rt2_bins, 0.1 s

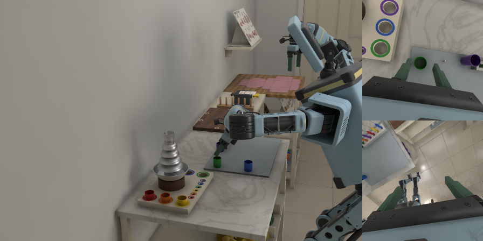R 386 -301 1196, 0 1 -100, 0 -100 -1, 110. L 518 270 890, 48 10 -87, 20 -98 0, 54. Base. Camera -382 1779 1676, 56 -76 -34, -81 -58 -4

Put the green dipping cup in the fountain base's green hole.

0 128 128 128 128 128 128 0 130 129 125 128 128 128 130 128 128 128
